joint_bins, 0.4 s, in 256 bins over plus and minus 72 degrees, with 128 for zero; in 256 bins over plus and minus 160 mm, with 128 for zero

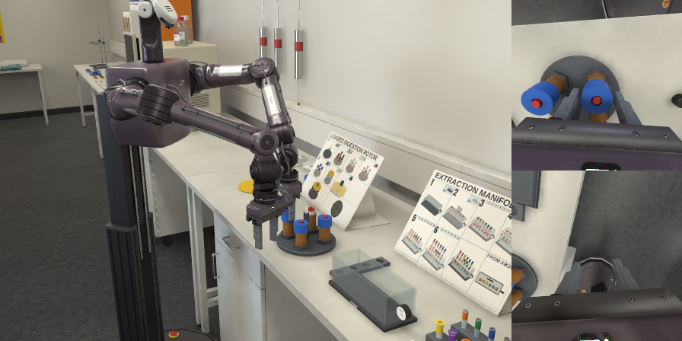R joints 102 41 -125 78 -65 14 -31, 556 -306 170, 0 0 -100, -37 -93 0, 53. L joints 98 3 -134 77 -49 17 -157, 518 39 104, 0 0 -100, -59 81 0, 57. Torso joints 929. Base. Camera 981 -1512 810, -33 89 -32, 94 34 -2

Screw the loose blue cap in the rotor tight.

128 128 128 128 128 128 128 122 121 133 140 126 117 121 171 132 128 128 128 128
